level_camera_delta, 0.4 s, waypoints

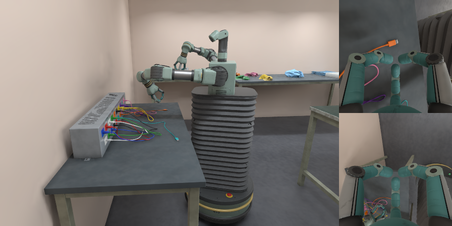R 77 219 1997, -31 93 21, 77 38 -52, 13, tips 0 -14 132, 12 7 132, -13 8 133. L -78 401 1605, 51 84 19, 78 -55 29, 13, tips 0 14 133, 12 -7 133, -12 -7 133. Base. Camera 487, 0 30 95, 100 2 0

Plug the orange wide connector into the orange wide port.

R500500500500500500499t500500500i500500500m500500500 L511531515500556502500t500500500i500500500m500500500 B500500500
